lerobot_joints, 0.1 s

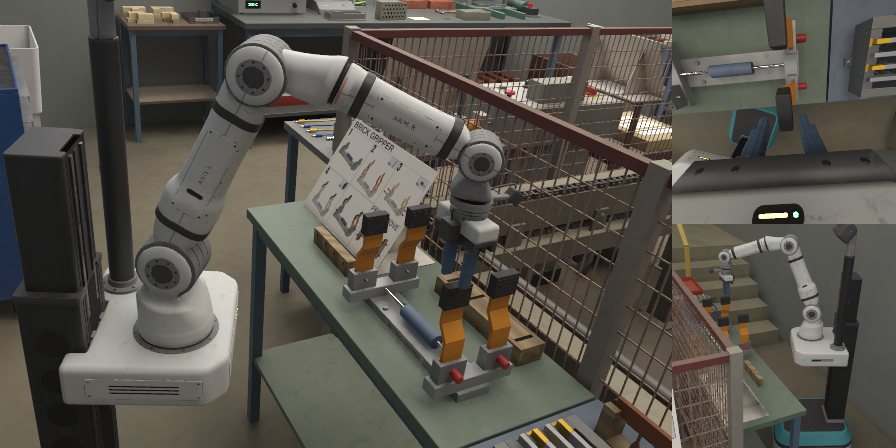R joints 13 17 93 0 70 -36, 564 -111 1087, 0 0 -100, 39 -92 0, 38. Torso joints 461. Base. Camera 236 -1028 1657, 10 88 -46, 99 -7 9
{"j1.pos": 12.6, "j2.pos": 17.1, "j3.pos": 93.0, "j4.pos": 0.2, "j5.pos": 69.7, "j6.pos": -35.6, "grip.pos": 35, "t1.pos": 461.1, "forward.pos": 0.0, "left.pos": 0.0, "turn_left.pos": 0.0}

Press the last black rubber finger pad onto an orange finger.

{"j1.pos": 14.1, "j2.pos": 11.2, "j3.pos": 96.5, "j4.pos": 0.2, "j5.pos": 72.1, "j6.pos": -37.1, "grip.pos": 35, "t1.pos": 461.2, "forward.pos": -0.2, "left.pos": 0.0, "turn_left.pos": 0.0}
